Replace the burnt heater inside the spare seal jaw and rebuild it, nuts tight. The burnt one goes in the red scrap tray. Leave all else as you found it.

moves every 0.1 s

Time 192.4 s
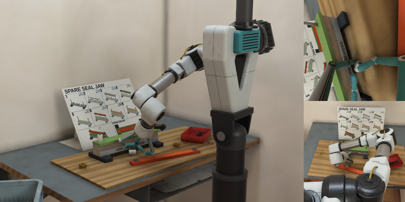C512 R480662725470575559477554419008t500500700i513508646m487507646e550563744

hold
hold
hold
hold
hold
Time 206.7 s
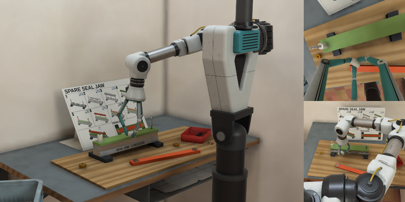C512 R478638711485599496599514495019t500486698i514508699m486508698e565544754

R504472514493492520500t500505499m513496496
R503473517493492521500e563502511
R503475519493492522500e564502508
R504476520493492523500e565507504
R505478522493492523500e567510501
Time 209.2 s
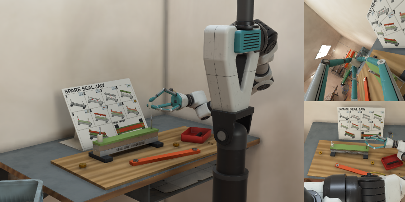C512 R499618757421493439496600495019t500485698i515508699m486508698e616584743

R503511501
R501511499
R500508499
hold
hold
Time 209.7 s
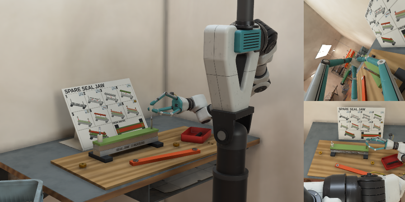C512 R500623758421493439495600495019t500485698i514508699m486508699e613587743

hold
hold
R499501497504500497500
R498503497507500494500
R498505497507500494500
R499507497
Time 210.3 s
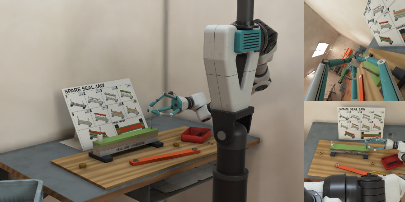C512 R499624758421500438499600500019t500485698i514508699m486508699e614585743

R500506497
hold
hold
Rt500504499i485494494m514496496
hold
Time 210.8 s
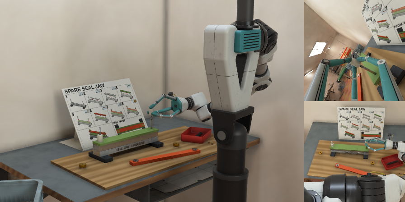C512 R499626757421502439501600502019t500485698i514508699m486508699e614585743

hold
R500501499
R501503499
R501506498
R501507498
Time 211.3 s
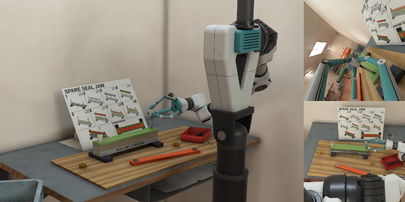C512 R499628758421502439501600502019t500485698i514508698m485509699e613586743

R500508498
R500507498500500501500
hold
hold
R501499499500500500500
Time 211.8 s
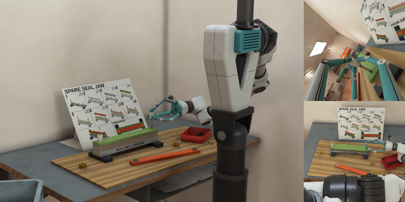C512 R499630758421501438500600501019t500485698i514508698m485509699e612588742

hold
hold
hold
Rt500502500i493497498m507498498
Rt500501500i500500501m500500501
Rt500499500i501501500m499501500
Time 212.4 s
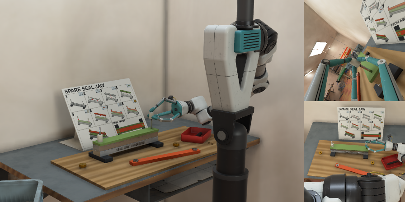C512 R500631758421501438500600501021t500485699i515508699m485509699e611588742

Rt500498500m499501500
Rt500497500i501501499m499501499
Rt500497500i502501500m498501500
Rt500491500i507504500m493504500
Rt500490500i508505500m492504500
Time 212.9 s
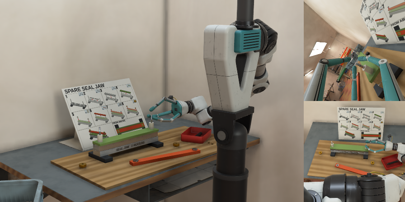C512 R500631758421501438500600501031t500479699i519511699m481511699e612588742

Rt500492500i506504500m494503500
Ri503502501
Rt500499501
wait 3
R500496498
R500492498
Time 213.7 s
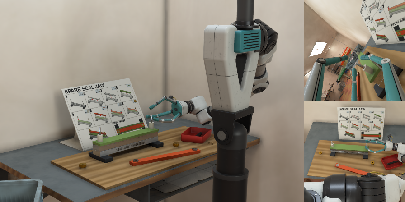C512 R500630758421501438500600501046t500471700i526515700m475514699e612588742

R500485498
R500480498
R500475497
R500473497500501498500
R498471495501503494500
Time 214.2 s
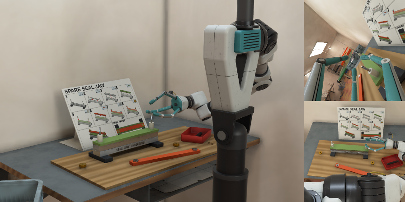C512 R499624758421501439501600501046t500471700i526515700m475514699e616584744

R496471490502505489500
R491475482503507485500
R487481475503508483500
R483488469503509482500e525466506
R481492466503510481500e518469506
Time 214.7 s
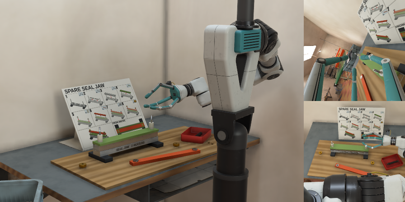C512 R495616752418519446520598503046t500471700i525515700m475514699e628572746

R480494465504510480500
R479495464504510479500t500504500i497498500m502499501
R479495464504510479500t500505500i496497500m504498501
R478495464504510479500t500503499i496498499m503498499
R478495464504510478500t500508498i491495498m509495497
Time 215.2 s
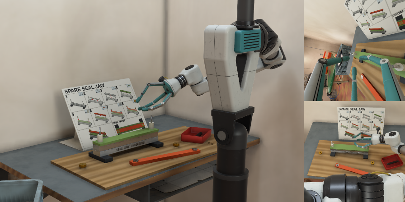C512 R487617739420544459547588504037t500475700i522512699m478513700e629561749

R479496463504511478500t500501500i499500500m501500500
R480498462504511477500t500498501i502501501
R483502462504511477500
R486505463504511476500
R489509464505511476500
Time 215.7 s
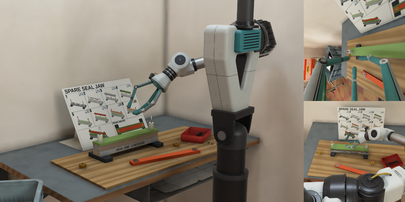C512 R480618725432568472571570499035t500476700i521512700m479512700e615550756

R492512465505512476500e444477511
R494514465505512476500
R497516466505512477500
R499518467505511477500
R501520467505511478500
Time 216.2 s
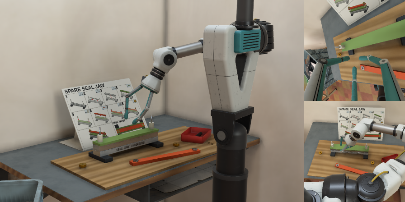C512 R479626712454588486589545490036t500476700i521512700m479512700e591543759

R501520468504510478500
R502521467504510479500
R502520467504510479500
R502521467504509480500
R502522468504509481500
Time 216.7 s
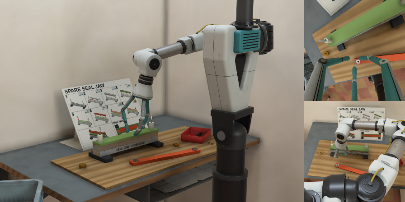C512 R482635701480598495596519479036t500476700i521512700m479512700e566543755

R502525471504508482500
R502528475504508484500
R501529482503506488500e468513483
R501530488e480513488
R501527494
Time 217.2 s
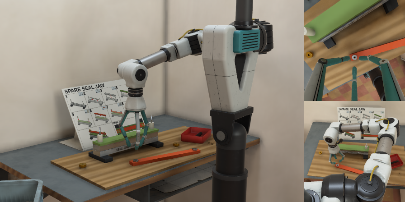C512 R483647692500600500595500470036t500476700i521512700m479512700e548548747

R501523497
R501518499
R500513499
R500508499
hold
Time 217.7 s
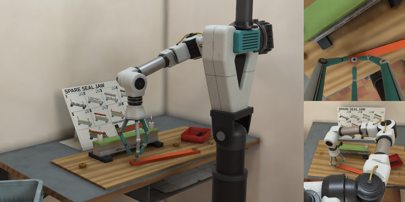C512 R484654692500600500595500470036t500476700i521512700m479512700e547551745

hold
hold
hold
R500503498
R500507498
R500510498
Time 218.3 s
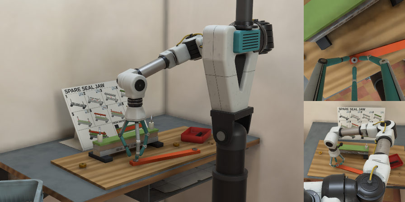C512 R483656692500600500595500470036t500476700i521512700m479512700e547552745

R500511499
R500510499
R500509499
hold
hold
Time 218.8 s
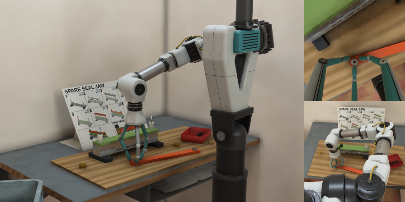C512 R483660692500600500595500470036t500476700i521512699m479512700e547554744

hold
Rt500505500i496498500m504497500
hold
Rt500501500m504497500
Rt500503499i499499500
Rt500507498i495496499m506496498
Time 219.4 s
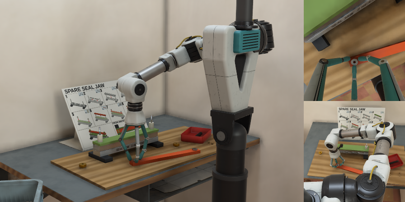C512 R483660692500600501595500470029t500478700i518511699m483510700e546554744

Rt500511497i489494497m511494496
Rt500513496i488493496m514492495
hold
hold
hold
R501499499t500510497i502501500m511491495
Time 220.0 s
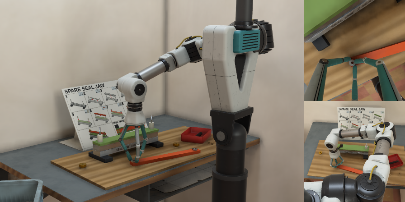C512 R483660692500600500595500469018t500480699i505503695m484511700e547555744

R501497499t500502499i509505503m503496498
R501495499t500494500i517510504m494501499
R501492499t500491500i517510503m491503500
Rm491505501
Rm496503501
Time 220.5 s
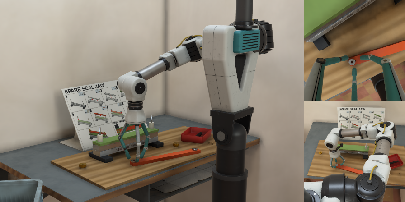C512 R484658692500600500595500470045t500471699i525514699m475515699e547554745

Rm499501500
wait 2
R499498499500506500500
R498498500500512500500
R497498500501518499500
R497498500501520499500
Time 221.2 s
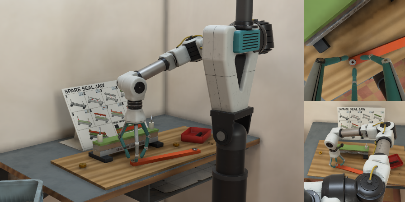C512 R483658692500600500592500460046t500471699i525515699m475515699e547554745

R497498500502522499500
R497497500502524499500
R497497500502524499500
R497497500501525499500
R497498500501524499500
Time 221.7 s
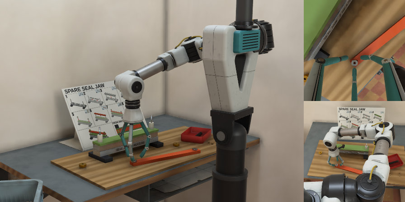C512 R482657693502600502575500434046t500471699i525515699m475515699e546555744

R497498501501523499500
R497498501502522499500
R497498500501519499500
R498502500501514499500
R500505500
